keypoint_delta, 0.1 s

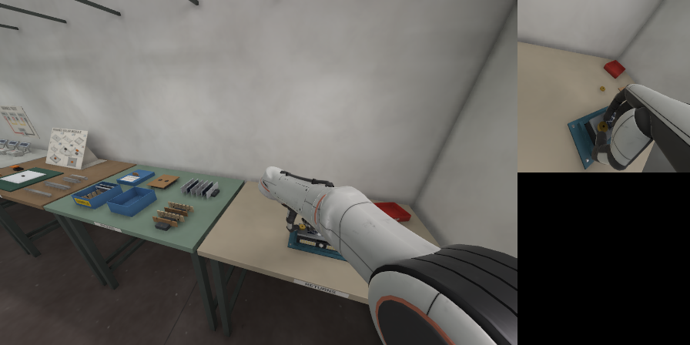R 177 512 517, 3 100 3, 95 -4 30, 15, tips 24 41 155, 24 93 157, 9 61 105, -14 57 94, -30 55 84. Base. Camera 576, 0 45 89, 100 0 0

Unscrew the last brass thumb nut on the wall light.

R497501504506500506500499478t500500500i500499500m500500500r500500499l500500500 B500500500
